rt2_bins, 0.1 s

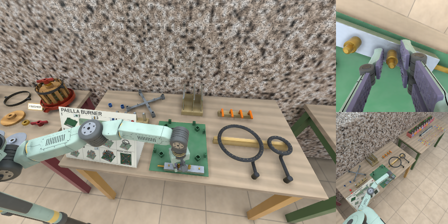R 387 -686 49, 0 0 -100, -38 93 0, 24. Base. Camera 53 -704 785, 68 12 -72, 14 -99 -3

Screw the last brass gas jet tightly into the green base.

0 128 128 128 128 128 170 205 128 128 128
